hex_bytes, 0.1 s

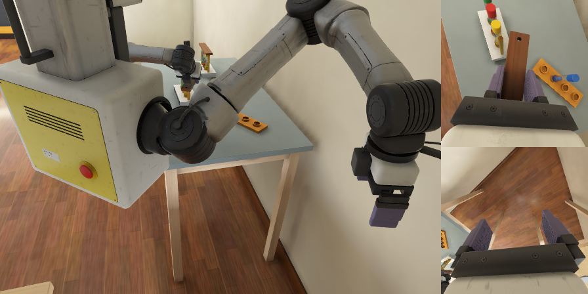R 283 349 359, 15 99 3, -17 6 -98, 94. L -97 476 1142, 11 70 71, 99 0 -16, 37. Base. Camera 658, 3 58 81, 100 -5 0

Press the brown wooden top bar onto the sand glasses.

8008008008008008000008D77A08A787C7F778BBA4800800800
